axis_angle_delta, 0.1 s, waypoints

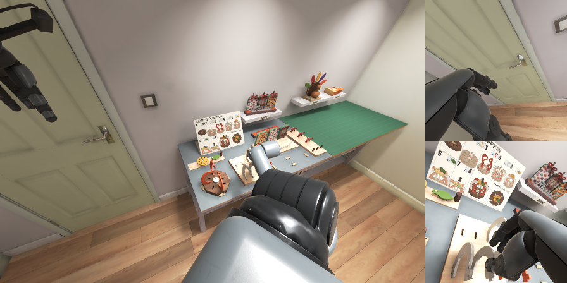R 233 -661 186, 0 -1 -100, 58 -82 1, 20, tips 16 28 123, 25 65 125, 6 65 125, -13 40 67. L 588 -79 661, 0 0 -100, -100 0 0, 96, tips 17 13 122, 29 -106 123, 6 -107 125, -18 -107 121. Camera 100 -68 814, 44 -62 -65, -81 -59 0

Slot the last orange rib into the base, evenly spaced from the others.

right position: -0.8 -1.6 -0.2; rotation: 0.00 0.01 -1.00 10.2; gripper: 1.9; thumb: 0.0 0.1 0.1; index: 0.0 0.0 0.0; middle: 0.0 0.0 0.0; ring: 0.0 0.0 -0.1
left position: 0.0 0.0 0.0; rotation: 0.08 0.05 -1.00 0.3
